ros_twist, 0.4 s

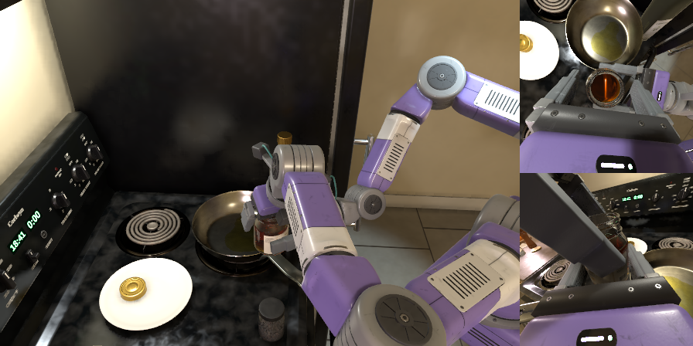R 409 331 167, 34 94 -9, 94 -34 0, 69. L 412 326 207, 47 -17 -87, -34 -94 0, 92. Camera -84 773 786, 62 -53 -58, -65 -76 -1

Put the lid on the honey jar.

right_twist: {linear: {x: 0.000, y: 0.000, z: 0.000}, angular: {x: 0.00, y: 0.00, z: 0.00}}
right_gripper: {position: 0.059}
left_twist: {linear: {x: 0.001, y: 0.000, z: 0.048}, angular: {x: 0.00, y: 0.00, z: 0.00}}
left_gripper: {position: 0.092}
